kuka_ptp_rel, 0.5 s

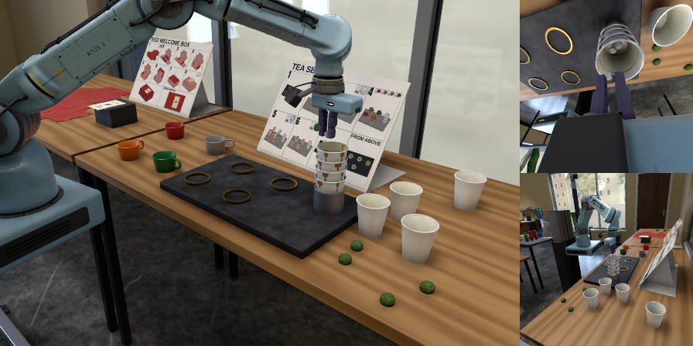R joints 51 52 5 60 -28 81 -59, 496 -492 183, 0 0 -100, -18 -98 0, 11. Torso joints 528. Base. Camera -364 -899 505, 76 51 -41, 56 -83 -1

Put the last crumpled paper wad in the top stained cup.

PTP_REL {A1 0.39, A2 1.61, A3 -0.19, A4 -2.68, A5 -0.38, A6 1.34, A7 -1.24}
GRIP(7.9)
